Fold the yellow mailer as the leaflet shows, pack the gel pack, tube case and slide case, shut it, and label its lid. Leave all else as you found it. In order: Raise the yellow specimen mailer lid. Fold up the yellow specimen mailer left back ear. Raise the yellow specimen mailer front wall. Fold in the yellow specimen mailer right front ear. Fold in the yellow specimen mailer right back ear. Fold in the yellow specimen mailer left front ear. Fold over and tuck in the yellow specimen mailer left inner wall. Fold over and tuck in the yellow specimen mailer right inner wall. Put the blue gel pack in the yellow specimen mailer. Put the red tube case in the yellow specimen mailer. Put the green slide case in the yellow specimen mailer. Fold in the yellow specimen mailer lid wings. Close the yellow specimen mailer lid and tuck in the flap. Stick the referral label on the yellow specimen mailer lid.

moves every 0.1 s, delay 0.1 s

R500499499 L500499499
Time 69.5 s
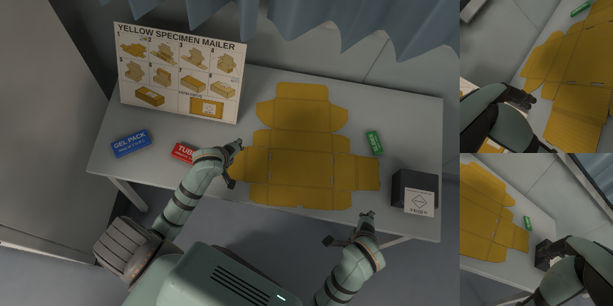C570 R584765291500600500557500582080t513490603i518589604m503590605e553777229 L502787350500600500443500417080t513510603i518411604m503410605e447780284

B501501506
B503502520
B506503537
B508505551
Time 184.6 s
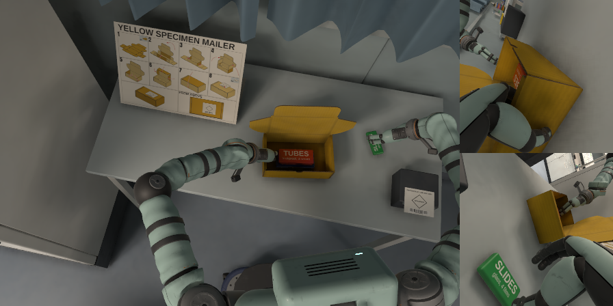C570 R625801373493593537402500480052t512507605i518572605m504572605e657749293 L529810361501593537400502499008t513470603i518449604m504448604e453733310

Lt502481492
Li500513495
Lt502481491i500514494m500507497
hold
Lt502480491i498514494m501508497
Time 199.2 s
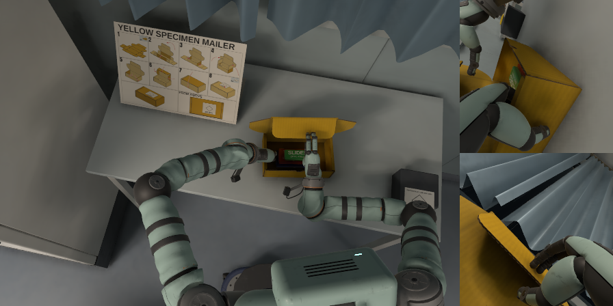C570 R561780362502530595501405530032t513520604i517563605m504565605e631772300 L529810361501593537400502500004t513467603i516451604m504450605e453733310

Ri500497499
R500498499t500499500i500498500m500498500
R500490494502500500500t500501500i500500501m500500501 Lt503481492i501514495m499507497
R500481489505500500500t500498500m501498501 L500498499t502486494i501511496m500505497
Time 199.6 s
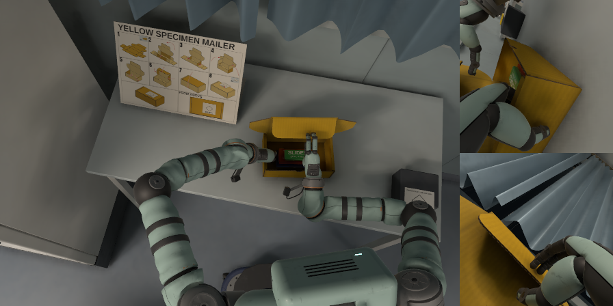C570 R561779361502529596501404529032t513519604i517562605m503564605e631772300 L529810361501593537400502500004t513467603i516451604m504450605e453733310

R500475490504500500500m501497500e503493504 Lt500495498i500504499m500502499
R500473494502500500500t500496500i501500500m500499500e503489507 L500497499t499500500i499500500m501500500
R499472498 Lt500501500i499499500m501499500
R503472500t500498500 L500497498t500499500
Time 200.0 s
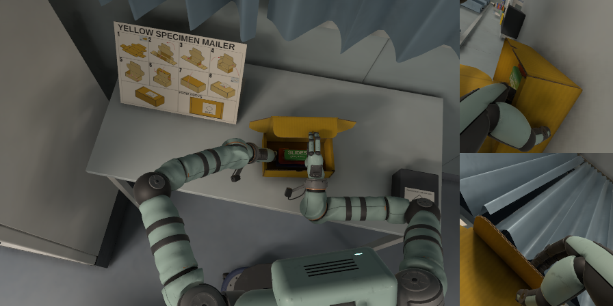C570 R561768359502526597501403526034t513516604i518563605m503563605e633768302 L529810361501593537400502500007t512470603i516450605m504449605e453733310

R521481496498499501500 L500495497t500500499i500499499
R540491493494498502500t500501500i500499500m500499500e541479486 L501493496t500501499i500498499m500498500
R548494495490498503500e546471482 L501490495t500508500i500493500m499493500
R546495500487497505500t500502500i500498500m500498500e544465480 L501487494i501493500m499495500
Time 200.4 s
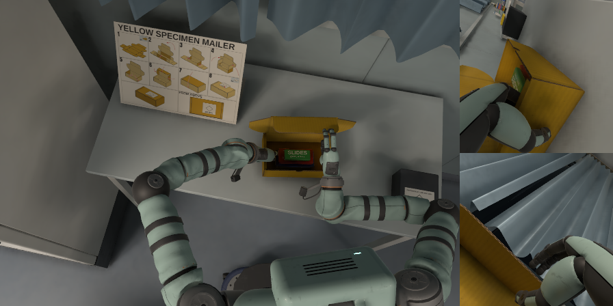C570 R572763357500532595502405532034t513516604i518563605m503563605e643763299 L529808360501593537400502500010t512471603i516448604m504448605e453731310

R539496509482495506500t500504500i500497500e539458482 L500478491t500509501i501494501m499495500
R534496516476494507500t500502500i500498500m500498500e533449484 L499468489t500505501i501498501e494473498
R531495520473494508500t500504499i500497499e527444484 L496462490498496498500i501499501
R528496522472494509500t500501500i500499500m500498500e519445485 L494461492495490495500
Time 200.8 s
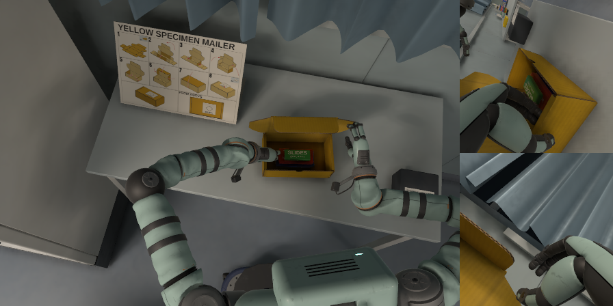C570 R589763362488559580507420560029t513519604i518560605m503561605e661744291 L529797357501593537400502499025t512479604i517442605m503442605e450723309

R524498521471494510500t500503500i500497500 L491467496492483492500
R518501518471493510500t500500501i500500501 L488473502489477489500
R511504515471492510500t500503500i500498500m500498500 L487476505488474487500
R504507513471493510500t500499500i500499500m500499500 L486478506488473487500i500501500m500499500
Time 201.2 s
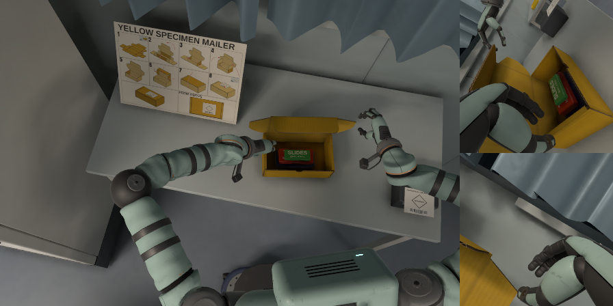C570 R599765371468586541508459591025t513521605i518558606m503559605e666720285 L524782357506597523408515464026t512480604i517442605m503442605e443711304

R499509511471493509500t499500500i500499500m500499500 L485479506488473487500m500500501
R496509509473493509500t500499500 L485478506487472486500
R496504505483496506500 L485478505487472486500m500501500
R497500500494498502500 L485479505488473487500
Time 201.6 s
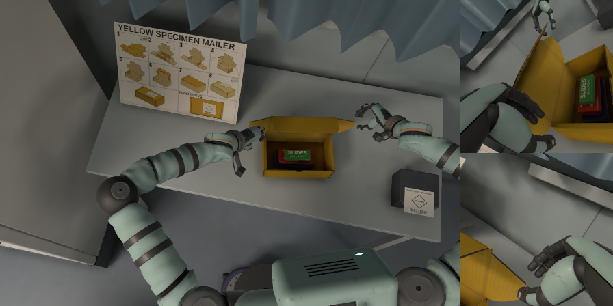C570 R598769374455589506503495600024t513521604i518557606m503558605e662715291 L518773360520598510435520427025t512480604i517442605m503442606e437710299

L487481507488473487500
R500499497 L490484511489474487500
L494491517490476488500t500499500
L498498522490478490500
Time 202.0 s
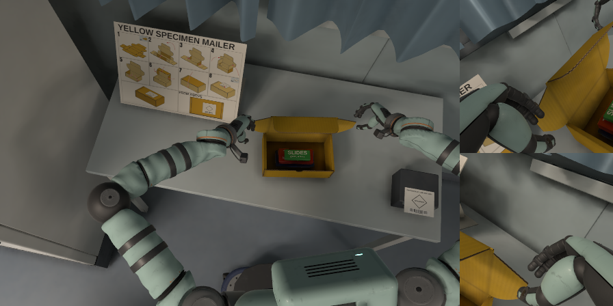C570 R598769374455589505502496600024t513521604i518557606m503558605e662715291 L514767364534594504467516407025t512480604i517442605m503442605e434710297

L501503527491480491500
L503505527492482491500
L502503516496489494500
L501500504
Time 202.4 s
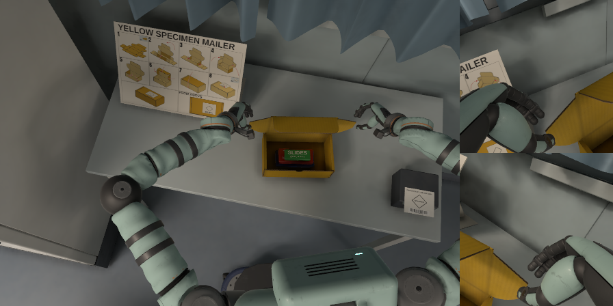C570 R598769374455589504502496600024t513521604i518557606m503558605e662715291 L515769376546589503497504400024t512479604i517442605m503442605e440714302

hold
hold
L499499499
hold
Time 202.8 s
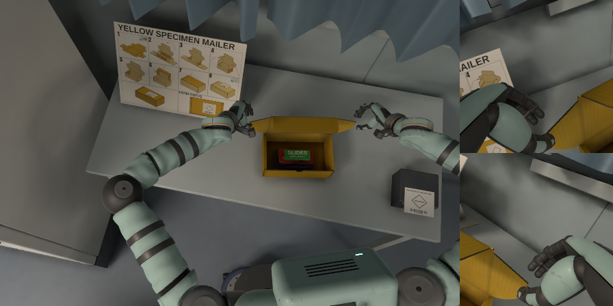C570 R598769374455589505502496600024t513521604i518557606m503558605e662715291 L515769376546589503497505400024t512479604i517442605m503442605e440714302

R499499500
hold
hold
hold
R496503501498499500500t500502500i500498500m500499500 L503503498497496500500e508497505
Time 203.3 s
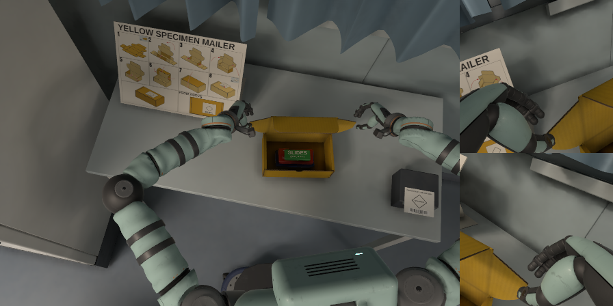C570 R598769374455589505502496600024t513521604i518557606m503558605e662715291 L515769376546589503497505400024t512479604i517442605m503442605e440714302

R493508503496498500500t500508498i499494498m500497499 L506509499495492500500t501495499i500504499m500502500
R493510502497498500500t500505500i500496500m500495500 L507511500496494500500t500499500i500502500
R493510500t500504499i500496499m500498499 L506511499t500497500i500505500m500505500
R495508499t501510497i500493498m500497499 L504509498t500498501
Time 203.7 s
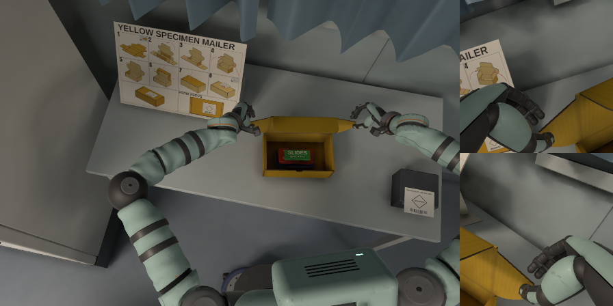C570 R595773375455589500500500600016t513526604i517553605m503555605e660716294 L517772376546589502505500400020t513477604i517445605m503444605e444714304

R495506498t500501500i500497500m500496500 L502506498i500504500m500505500
Rt500500501i500498501 L502502499t500497500i500505500m500505500
R498500499t499497502m500497501 L501500499t500495500i500505500m500505500
R499500499t500500501i500497500m500496500 Lt500495500i500505500m500505500
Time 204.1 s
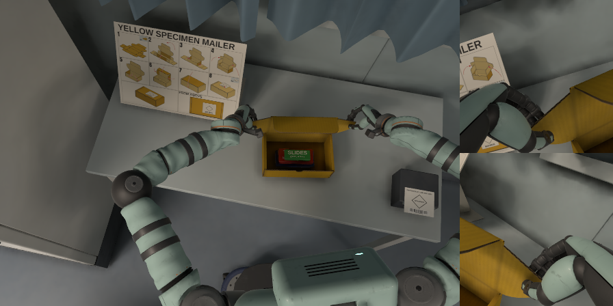C570 R594776375455589500500500600009t513529603i518549605m503551605e659718296 L519776376546589502505500400013t513475605i517449605m503449605e445716305

Rt500503501i500495500m500495500 L500500499t500496500i500505500m500505500
Rt500504500i500495500m500495500 Lt500495500i500505500m500505500
R499499498500501500500t500504500i500495500m500495500 L500499498500499500500t500495500i500505500m500505500
R499499496500508500500t500505500i500496500m500495500 L500499497500491501500t500495500
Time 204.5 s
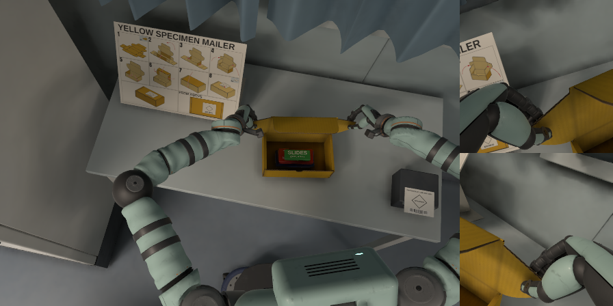C570 R594776375455589500500500600003t513530605i518546606m503547605e659718296 L519776376546589502505500400003t513470605i517455606m503455605e445717306

R499499494500517500500t500502499i500498499m500499499 L500499496500483501500t500493498i500505498m500502499
R499499494500520500500t501512496i499492497m500497498 L501499494500479500500t502483493i499511495m501505497
R498499494500520500500t502521490i498486493m501494496 L502499491501478500500t503475487i499516491m501509494
R498498492500521500500t503526487i498485491m501491495e495500506 L504498487501479500500t504475487m501510494
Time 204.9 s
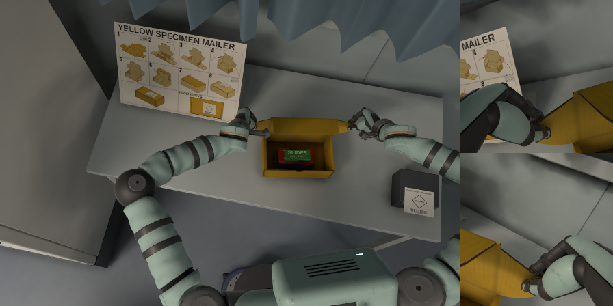C570 R593776374455589509520500598000t513531605i518542605m503545605e659719295 L519776375544589511526499403000t512468605i517458605m503455606e447717307

R497498490501521500500t504526487i498487492 L506498483500481500500t505474487i499516492m501512494
R493498486501518500500t505528487i495486493m500489495 L511498481500488500500
R489498482500515500500t506526488m500487494 L516498482
R484498482500509500500i498482492 L520498485500503500500t505476488i498518491m497512493e511498505
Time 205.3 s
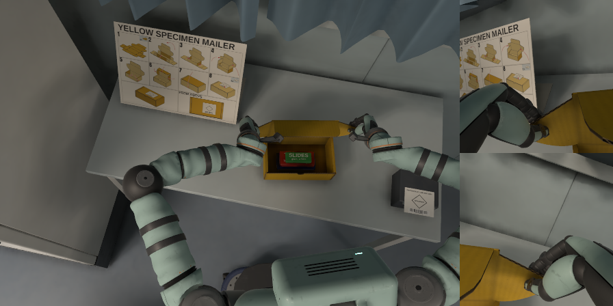C570 R593776370461589524551499586000t510535603i518543606m502546606e657719298 L522776368539589523551500414000t512466604i518457605m508456605e452716309

R481499484499502500500t506523488i497479489 L521499489500507500500e509498504
R479500488499496500500t503524488m501492496 L514500493m499506496
R479500491499492500500t500520491i498483493m500496498 L507500496499503499500t498480491i498516493m500500501
R484500493499493501500t497507498i499493498m500501500 L504500497499503499500t498493498i499506498m500498501
